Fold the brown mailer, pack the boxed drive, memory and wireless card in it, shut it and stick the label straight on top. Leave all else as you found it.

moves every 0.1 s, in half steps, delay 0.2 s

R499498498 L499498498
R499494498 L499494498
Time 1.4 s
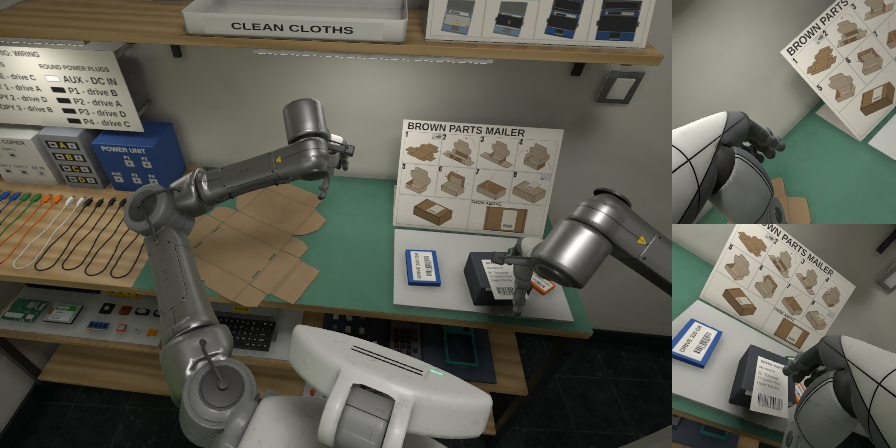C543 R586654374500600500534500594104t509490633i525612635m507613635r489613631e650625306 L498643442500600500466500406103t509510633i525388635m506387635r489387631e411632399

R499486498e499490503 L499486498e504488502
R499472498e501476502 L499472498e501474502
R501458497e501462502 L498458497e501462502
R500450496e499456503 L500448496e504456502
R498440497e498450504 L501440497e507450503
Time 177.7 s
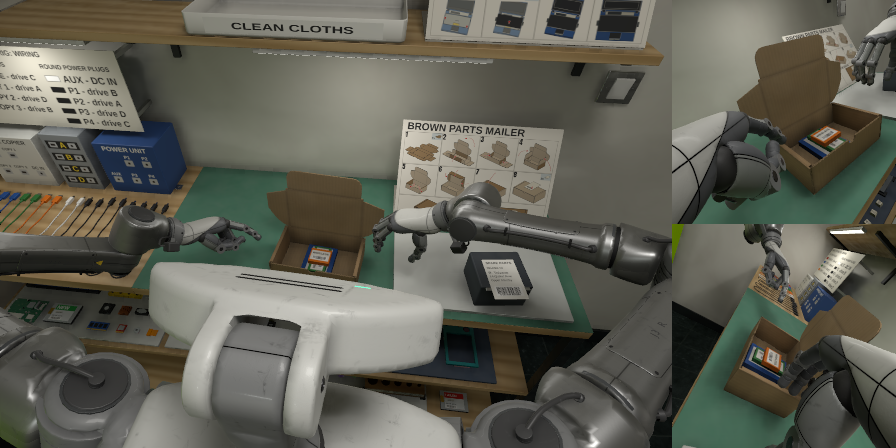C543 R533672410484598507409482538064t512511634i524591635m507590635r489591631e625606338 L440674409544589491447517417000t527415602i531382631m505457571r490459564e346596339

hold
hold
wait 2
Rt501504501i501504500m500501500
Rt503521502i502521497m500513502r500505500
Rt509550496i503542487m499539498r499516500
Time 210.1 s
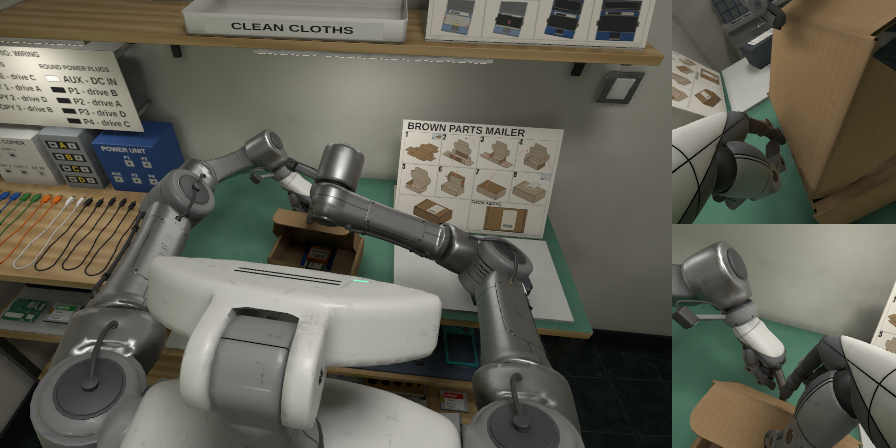C543 R485655423464593499526511596023t514524634i517579636m507547580r489543571e572643369 L476689452493598484403497523000t527415602i531382631m505457571r490459563e425618392

R495516477537498491500
R496518479536500489500
R499524484535502488500
R501528490536502487500t500502500i499499500e505514492
R503528493535500485500t501509499i500493499m500500499r500500499
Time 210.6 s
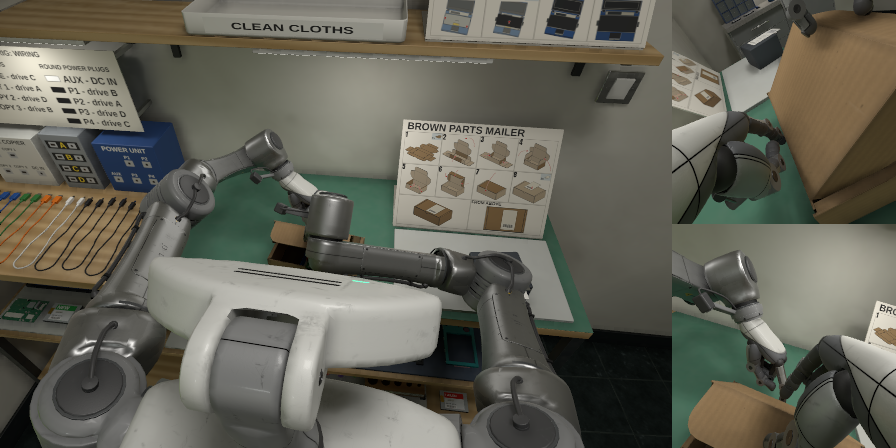C543 R484660418472593525526482595026t514521634i517579636m507547580r489543571e574649367 L476689452493598484403497523000t527415602i531382631m505457571r490459563e425618392

R502526496536500487500t502518497i502485497m500500497r500500497
R503522498538500488500t503531491i504473491m500500496
R502520499538500488500t503532489i504472490r500500497e503512493
R503520501536500489500t499494501i498508502m500500502r500500503e501510494
R501516502532500492500t497486503i497516504e500510496
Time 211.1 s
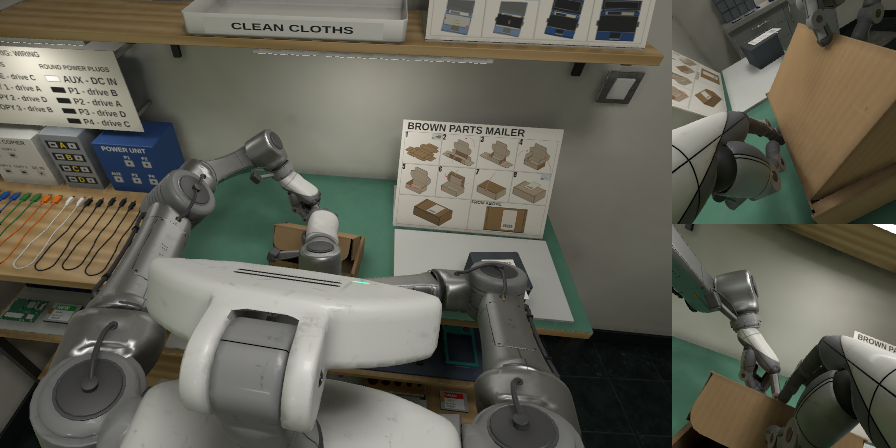C543 R484665417482583553522451584004t516536632i518564632m507547577r489543568e574652365 L476689452493598484403497523000t527415602i530382631m505457571r490459563e426619392

R501512502520500495500t497482504i497519504r500500503e501506497 Li502499500
Rt498487502i499507501m500500502
Ri500499500 Li503500500
R503498501i500496500 Li503500500
Rt500500501
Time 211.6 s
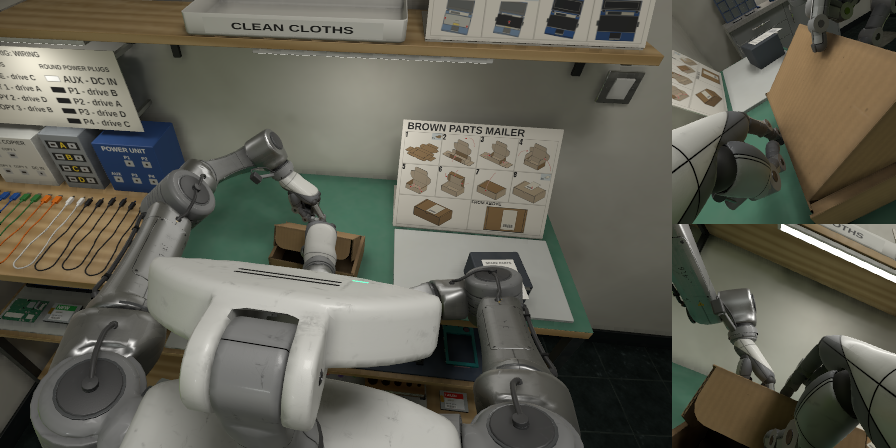C543 R484668418486573567519435574025t514521635i516579636m507547580r489543571e574654364 L476689452493598484403497522000t527415602i530381631m505457571r490459563e425618392

Rt500502501
R502502499506500501500t501505500i500497500 Li503500500
R503508498518498498500t501507499i500496499 Li504500500
R503516493527496497500t501513497i501489497m500500498r500500499
R500524488530496495500t502518496i502483496m500500496r500500497 Li504500499
